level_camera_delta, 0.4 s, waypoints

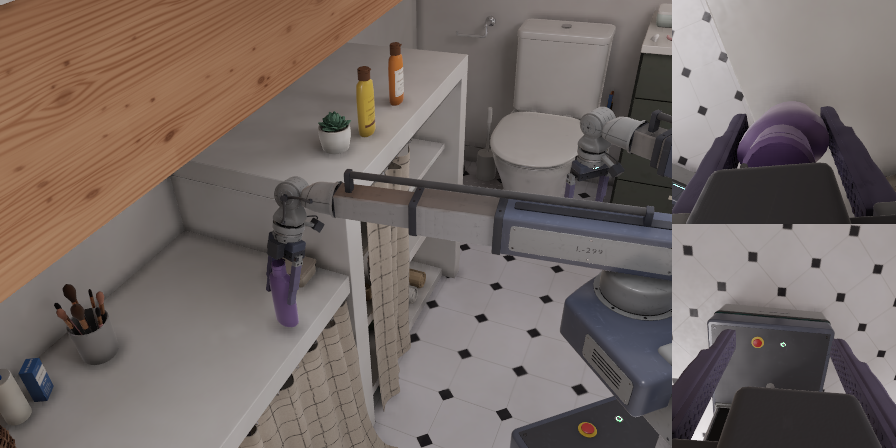R 552 932 1307, 0 100 0, 96 0 29, 80. L -200 921 1043, -21 95 -22, -72 0 70, 61. Camera 1733, -5 58 81, 100 8 0

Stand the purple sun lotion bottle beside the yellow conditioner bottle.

R500404500500500500500 L499403500498500502492
